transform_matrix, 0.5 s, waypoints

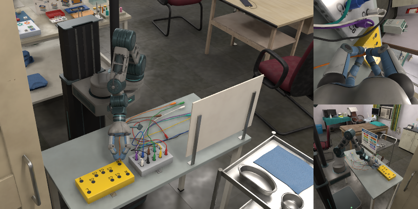R 495 -195 65, 62 -43 -65, -2 -84 53, 11, tips 0 -17 157, 12 0 155, 0 12 155, -21 0 158. Base. Camera 1520 -892 1289, -60 53 -60, 63 77 5
matrix: 0.783 -0.024 0.621 0.495 0.316 -0.845 -0.432 -0.195 0.535 0.535 -0.654 0.065; gripper: 0.011; thumb: 0.000 -0.017 0.157; index: 0.012 0.000 0.155; middle: 0.000 0.012 0.155; ring: -0.021 0.000 0.158
base: 0.000 0.000 0.000

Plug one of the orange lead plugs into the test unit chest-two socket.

matrix: 0.776 -0.025 0.630 0.501 0.323 -0.842 -0.432 -0.197 0.541 0.539 -0.645 0.065; gripper: 0.006; thumb: 0.000 -0.013 0.155; index: 0.011 0.000 0.154; middle: 0.000 0.012 0.154; ring: -0.009 0.000 0.153
base: 0.000 0.000 0.001
